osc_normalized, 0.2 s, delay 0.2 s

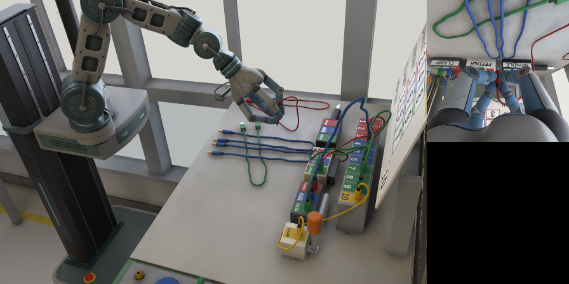R 646 48 982, 67 -2 -74, 52 72 45, 8, tips 0 -16 156, 16 0 156, 0 11 154, -12 0 154. Base. Camera 938 -900 1634, -37 72 -59, 92 38 -12

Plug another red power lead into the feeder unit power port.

[0.238, -0.047, -0.026, -0.007, -0.017, 0.001, 1.00, 0.000, 0.000, 0.000, 0.000, -0.006, 0.000, 0.006, 0.005, 0.006, 0.000, 0.000, 0.000, 0.000, 0.000, 0.000]
